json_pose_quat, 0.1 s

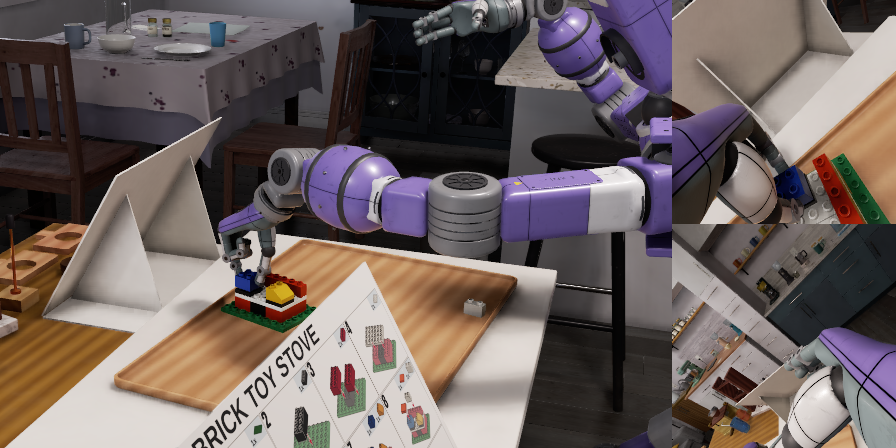R 496 -248 417, 28 94 -21, 94 -31 -12, 96, tips 15 -12 123, 21 106 124, 4 106 125, -13 107 122. L 717 176 68, 1 0 -100, -95 31 -1, 16, tips 15 -25 124, 15 -66 125, 6 -45 63, -10 -43 56. Base. Camera 190 1570 680, 25 -91 -33, -96 -28 3
{"right": {"position": [0.496, -0.248, 0.417], "rotation": [0.406, -0.651, -0.423, -0.482], "gripper": 0.096, "thumb": [0.015, -0.012, 0.123], "index": [0.021, 0.106, 0.124], "middle": [0.004, 0.106, 0.125], "ring": [-0.013, 0.107, 0.122]}, "left": {"position": [0.717, 0.176, 0.068], "rotation": [0.002, -0.588, 0.809, -0.002], "gripper": 0.016, "thumb": [0.015, -0.025, 0.124], "index": [0.015, -0.066, 0.125], "middle": [0.006, -0.045, 0.063], "ring": [-0.010, -0.043, 0.056]}, "base": [0.000, 0.000, 0.000]}

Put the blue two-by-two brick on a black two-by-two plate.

{"left": {"position": [0.717, 0.176, 0.065], "rotation": [0.002, -0.587, 0.809, -0.001], "gripper": 0.001, "thumb": [0.017, -0.046, 0.118], "index": [0.019, -0.045, 0.118], "ring": [-0.010, -0.042, 0.056]}}
